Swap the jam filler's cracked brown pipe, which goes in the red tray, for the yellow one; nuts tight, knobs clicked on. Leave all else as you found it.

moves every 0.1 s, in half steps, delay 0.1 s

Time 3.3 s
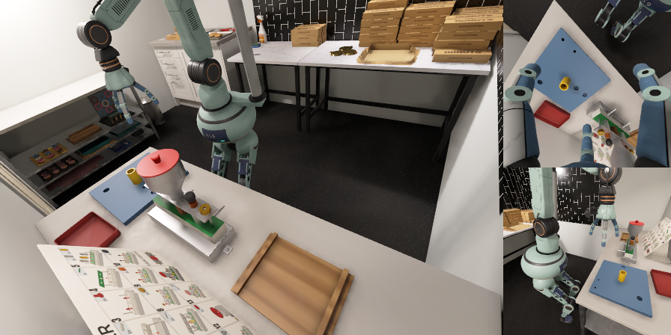C541 R375581441500600500593500463142t500418647i571541647m429541647e425488505

hold
R500494500
R500478500e500482500
R499464497e500462500
R498460496e498452499
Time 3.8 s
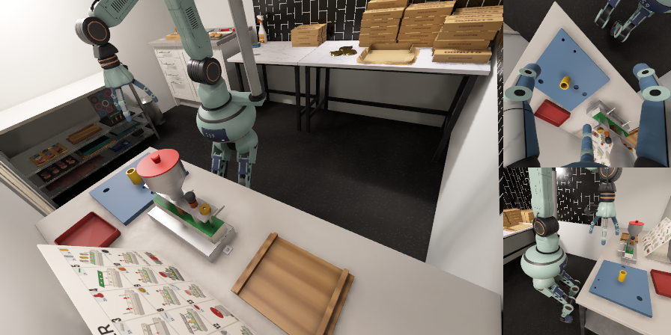C541 R376577442500600499593500463142t500418647i571541647m429541647e426487506

R499470497e497458498
R501484503e498476499
R502500504
hold
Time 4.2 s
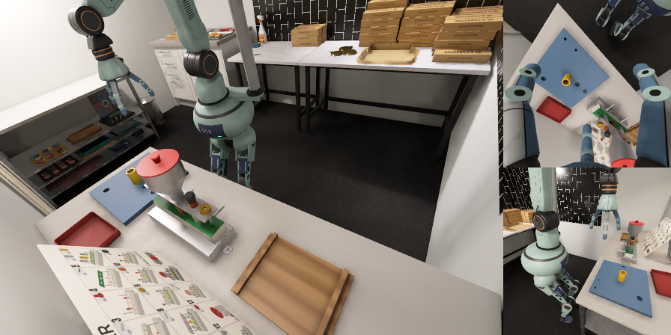C541 R375572441500600500593500463142t500418647i571541647m429541647e425478505

hold
hold
R498494499
R500488500
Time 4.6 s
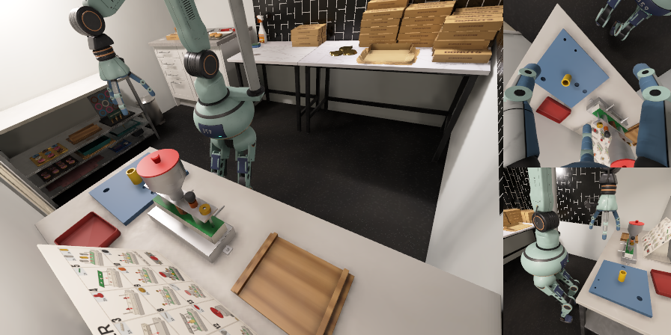C541 R375572441500600500593500463142t500418647i571541647m429541647e425479505

R500486500
R500488500
hold
hold
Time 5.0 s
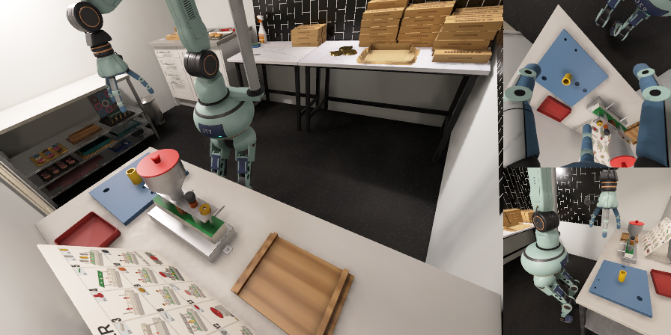C541 R375570441500600500593500463142t500418647i571541647m429541647e426479506

hold
B500501499
B502505496
B504511492
B507516488
B509521484
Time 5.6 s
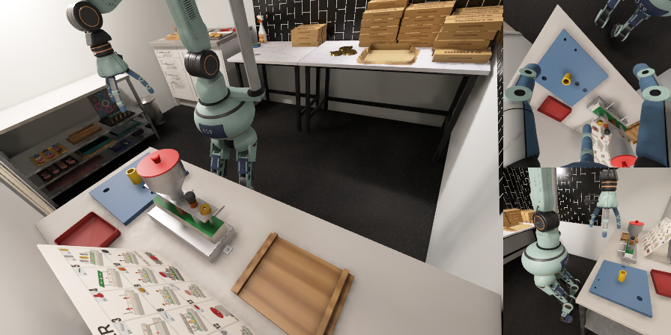C541 R376569441500600499593500462142t500418647i571541647m429541647e427479504

B511526481
B512529478
B513532476
B514534474
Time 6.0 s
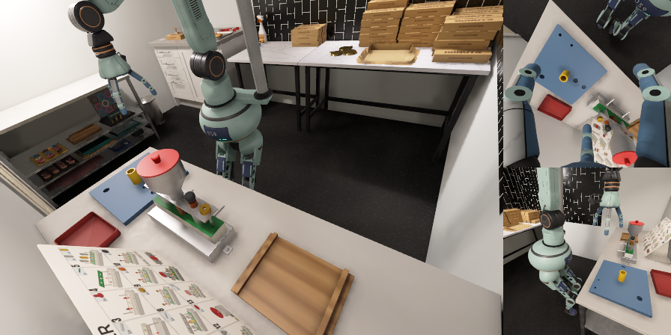C541 R381569435500600499590500457142t500418647i571541647m429541647e435479496

B515535473
B515535473
B515536473
B514534474
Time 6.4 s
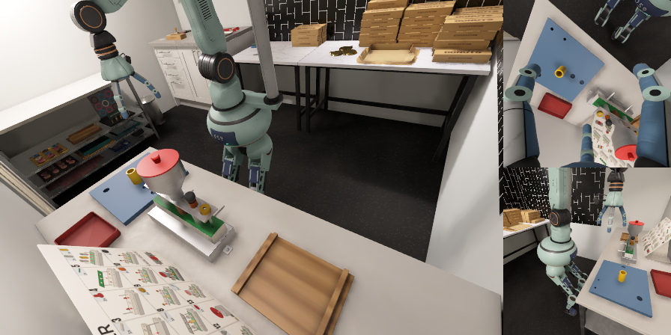C541 R386569428500600500587500450142t500418647i571541647m429541647e446479484

B514532475
B512528478
B510524482
B508520485
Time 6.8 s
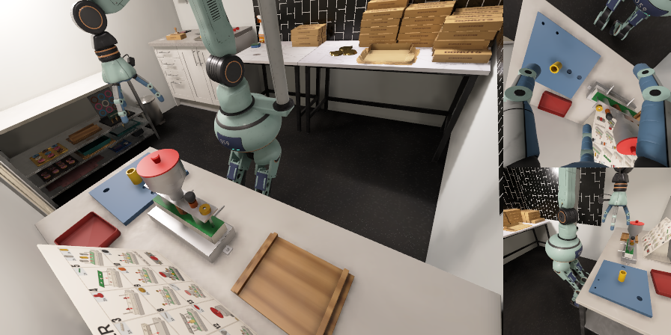C541 R391569420500600500583500444142t500418647i571541647m429541647e455479472

B506515488
B504510492
hold
hold
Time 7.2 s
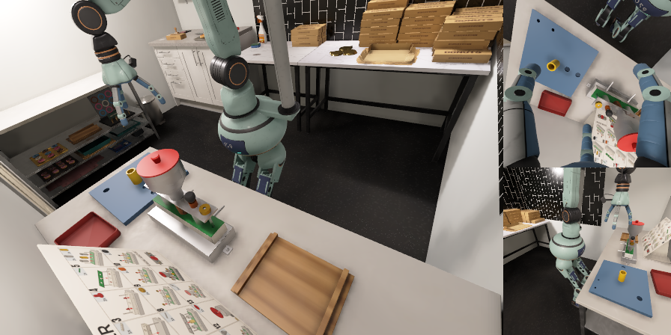C541 R394569416500600500580500441142t500418647i571541647m429541647e459479466

hold
hold
hold
hold
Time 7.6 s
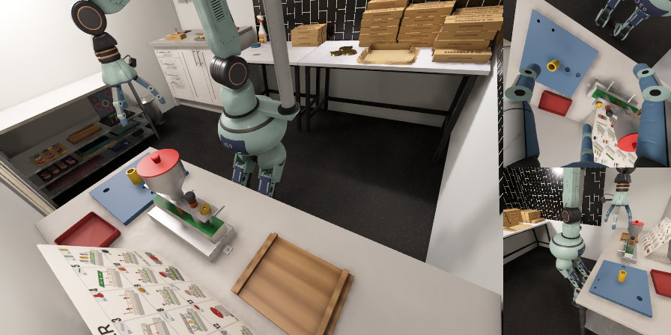C541 R393569416500600500580500441142t500418647i571541647m429541647e459479466

hold
R510500487500504500500
R521500468500508500500
R536502445500514500500
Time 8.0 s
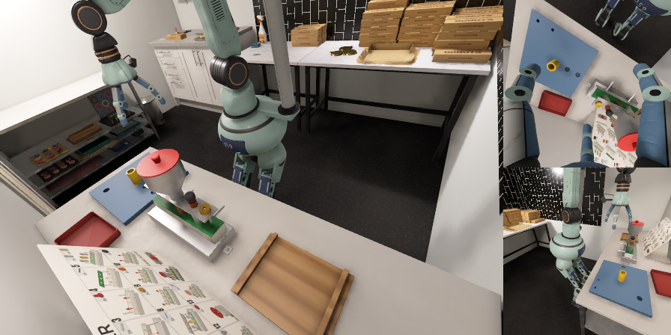C541 R394569415500600500580500440142t500418647i571541647m429541647e459479466

R550502425500520500500
R558502416500522500500
R561504410498524499500
R563504407498526499500
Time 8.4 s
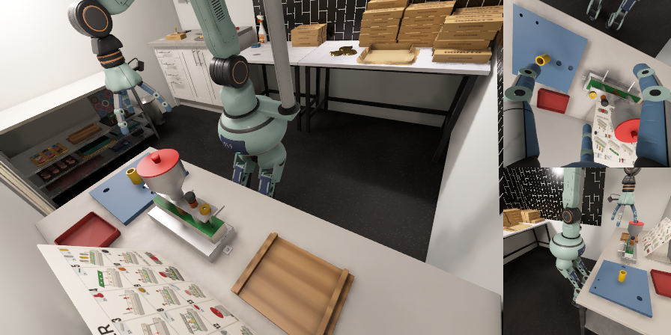C541 R402570403499600500572501431142t500418647i571541647m429541647e456479463

R562504409498524499500
R563502407498524499500
R562502409498524499500
R560504412498524499500
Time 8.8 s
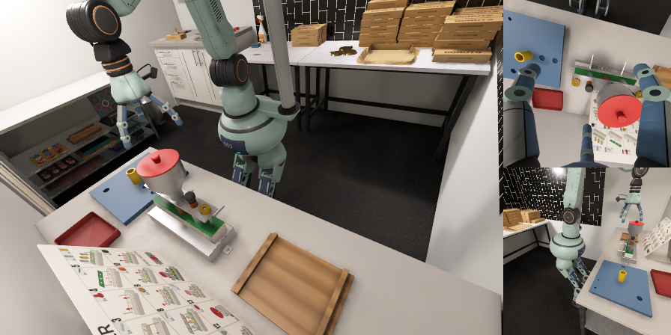C541 R418570380499600500557501418142t500418647i571541647m429541647e453481455

R556504419498522499500
R541502441499516497500
R527502460499510497500
R511500481498504499500
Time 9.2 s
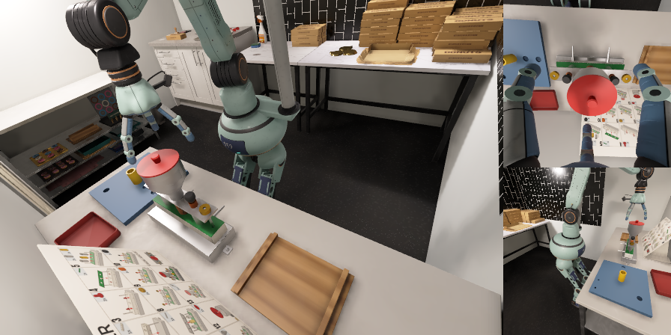C541 R429571364500600501543501410142t500418647i571541647m429541647e451485444

R503500495
hold
hold
hold
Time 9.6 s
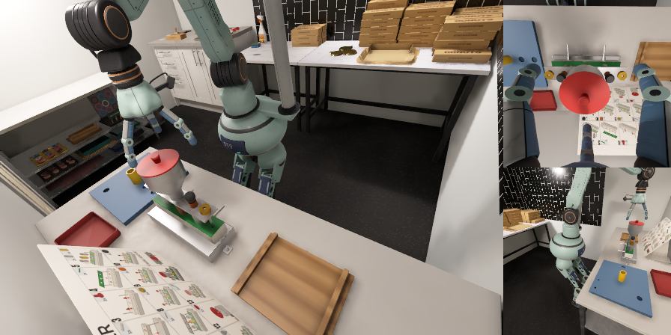C541 R431571361500600500541500409142t500418647i571541647m429541647e451485442

R490504490t500505500i495497500m505497500
R480512479t500509501i495497501m505497501
R476540477t500512504i484491505m516491505
R480566482t500503499i497498499m503498499
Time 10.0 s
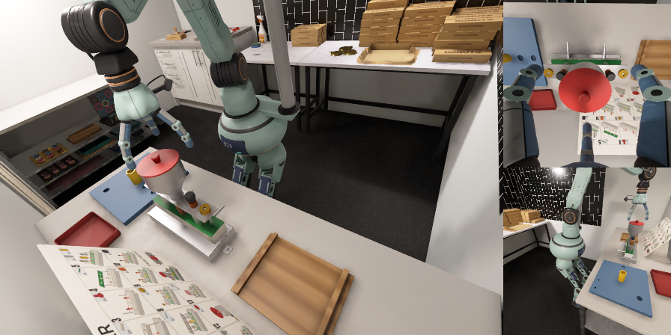C541 R429572359500600500541500409138t500423647i567538647m433538647e450486439

R490570490
R498560496i503502497m497502497
R502546501t500502500i500500499m500500499
R501530503t500510502i487492502m513492502
